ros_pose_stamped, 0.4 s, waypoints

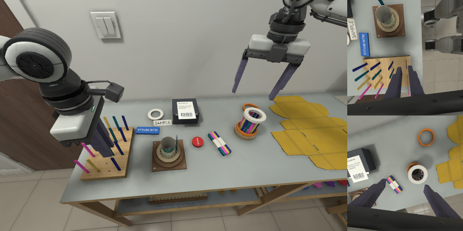R 501 -319 1047, 0 0 -100, -45 -89 0, 108. L 367 156 984, 0 -1 -100, -100 -4 0, 18. Base. Camera 150 -8 1321, 69 -7 -72, -11 -99 0
right_pose: {position: {x: 0.5006, y: -0.3193, z: 1.0469}, orientation: {x: 0.973, y: -0.233, z: -0.002, w: 0.001}}
right_gripper: {position: 0.1076}
left_pose: {position: {x: 0.3666, y: 0.1562, z: 0.9837}, orientation: {x: 0.722, y: -0.692, z: 0.004, w: 0.002}}
left_gripper: {position: 0.0180}
base: {forward: 0.0000, left: 0.0000, turn_left: 0.000}

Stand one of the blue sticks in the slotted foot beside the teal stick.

right_pose: {position: {x: 0.5007, y: -0.3195, z: 1.0470}, orientation: {x: 0.973, y: -0.231, z: -0.001, w: 0.002}}
left_pose: {position: {x: 0.3631, y: 0.1685, z: 0.9365}, orientation: {x: 0.699, y: -0.715, z: -0.002, w: 0.002}}
base: {forward: -0.0005, left: 0.0001, turn_left: 0.000}
